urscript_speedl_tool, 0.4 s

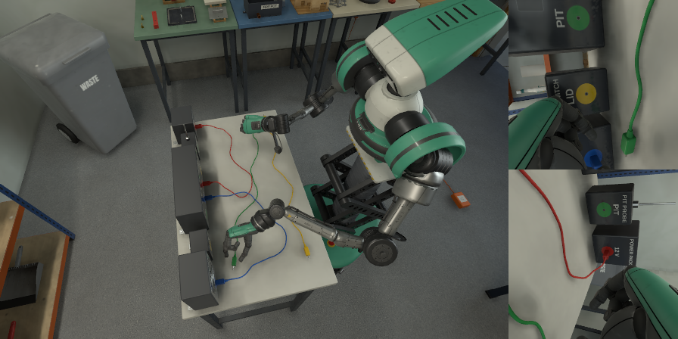R -21 906 837, -13 68 73, -99 -2 -16, 21, tips 15 22 125, 15 72 125, 6 43 74, -10 40 66, -21 39 59. L -67 925 278, -21 63 -74, 96 -1 -28, 21, tips 15 -22 125, 15 -72 125, 6 -44 74, -10 -40 66, -21 -39 59. Base. Camera 1801, 0 83 56, 100 0 0

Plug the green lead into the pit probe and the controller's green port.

speedl(in_tool([-0.041, -0.053, 0.120, 0.40, -0.19, 0.34]), a=5) # right
rq_move(200) # right
set_thumb([0.000, 0.000, 0.000]) # right
set_index([0.000, 0.000, 0.000]) # right
set_middle([0.000, 0.000, 0.000]) # right
set_ring([0.000, 0.000, 0.000]) # right
set_little([0.000, 0.000, 0.000]) # right
speedl(in_tool([0.034, -0.014, -0.021, -0.28, -0.13, -0.23]), a=5) # left
rq_move(202) # left
set_thumb([0.000, 0.000, 0.000]) # left
set_index([0.000, 0.000, 0.000]) # left
set_middle([0.000, 0.000, 0.000]) # left
set_ring([0.000, 0.000, 0.000]) # left
set_little([0.000, 0.000, 0.000]) # left
set_base([0.000, 0.000, 0.000])
